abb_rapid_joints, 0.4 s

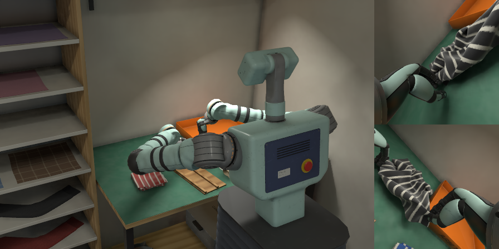R joints 67 30 -50 90 60 -100 92, 605 -56 92, 1 0 -100, 100 -1 1, 0, tips 12 26 104, 17 37 104, 4 39 104. L joints 62 42 -58 87 47 -74 84, 629 144 24, 10 0 -99, -99 1 -10, 16, tips 13 -25 105, 18 -54 105, 3 -54 105. Torso joints 197. Base. Camera -886 870 1013, 78 -44 -44, -48 -87 2
T_ROB_R: MoveAbsJ [67.2,29.7,-49.8,89.6,59.7,-100.5,92.1], vmax, fine, tool0;
T_ROB_R: g_MoveTo 0.0;
T_ROB_R: Set_thumb [12.0,26.4,104.3];
T_ROB_R: Set_index [16.6,37.3,103.8];
T_ROB_R: Set_middle [3.5,39.0,104.3];
T_ROB_L: MoveAbsJ [61.6,41.6,-57.9,87.4,47.4,-73.9,84.1], vmax, fine, tool0;
T_ROB_L: g_MoveTo 16.0;
T_ROB_L: Set_thumb [12.9,-25.2,104.8];
T_ROB_L: Set_index [17.8,-53.7,105.5];
T_ROB_L: Set_middle [3.4,-53.8,105.0];
Set_torso [197.1];
Set_base [0.0,0.0,0.0];

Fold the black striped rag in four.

T_ROB_R: Set_thumb [14.5,43.8,98.3];
T_ROB_R: Set_index [16.3,28.3,99.6];
T_ROB_R: Set_middle [3.9,35.9,102.4];
T_ROB_L: MoveAbsJ [63.1,39.5,-59.6,83.6,46.8,-71.9,83.7], vmax, fine, tool0;
T_ROB_L: g_MoveTo 16.2;
T_ROB_L: Set_thumb [13.2,-24.7,104.7];
T_ROB_L: Set_index [17.8,-53.1,105.5];
T_ROB_L: Set_middle [3.5,-54.0,105.0];
